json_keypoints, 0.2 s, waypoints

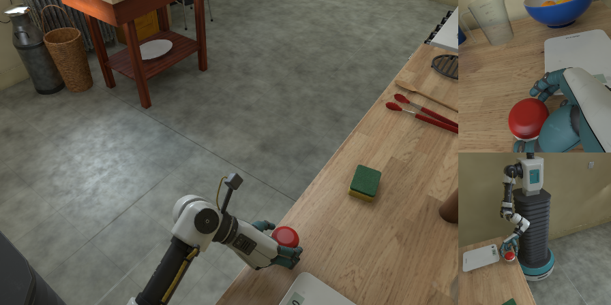R 527 -376 54, 74 -20 -65, -26 -96 0, 65, tips 16 7 124, 24 87 126, 6 86 125, -10 40 66, -21 39 60. Camera 152 -520 728, 55 43 -72, 62 -79 0
{"arm": {"points": [439.0, -351.5, 131.9, 538.6, -334.6, 54.3, 516.2, -416.8, 54.4], "thumb": [15.5, 6.6, 124.4], "index": [24.0, 87.1, 125.6], "middle": [6.3, 86.4, 125.3], "ring": [-9.7, 40.3, 66.1], "little": [-21.4, 38.9, 59.5]}}

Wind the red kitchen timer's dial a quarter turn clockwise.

{"arm": {"points": [439.7, -351.1, 132.2, 538.2, -338.0, 54.6, 517.8, -412.8, 54.7], "thumb": [15.0, 10.5, 124.4], "index": [24.0, 83.2, 125.6], "middle": [6.3, 81.4, 125.3], "ring": [-9.7, 40.3, 66.2], "little": [-21.3, 38.9, 59.6]}}
